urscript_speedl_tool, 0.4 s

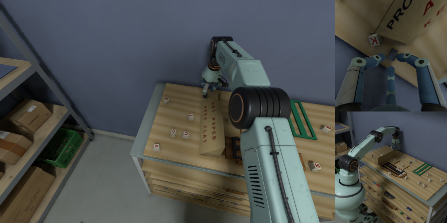R 209 567 602, 0 100 8, -100 0 1, 31, tips 0 -24 147, 20 12 146, -21 12 147. Base. Camera 1489, 0 78 62, 100 0 0

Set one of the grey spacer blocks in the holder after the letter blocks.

speedl(in_tool([0.003, 0.001, 0.053, 0.00, 0.00, 0.00]), a=5)
rq_move(218)
set_thumb([0.000, 0.013, 0.000])
set_index([-0.010, -0.005, 0.000])
set_middle([0.012, -0.007, 0.000])
set_base([0.000, 0.000, 0.000])
